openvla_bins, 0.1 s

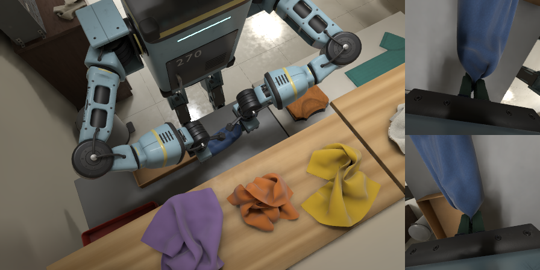R -7 78 983, 6 38 92, 49 80 -36, 4. L 167 -33 1022, 6 36 93, -49 -80 34, 7. Base. Camera 1045, -6 -37 -93

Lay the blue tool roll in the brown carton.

122 128 128 128 128 128 4 122 129 128 128 128 128 9 128 128 128
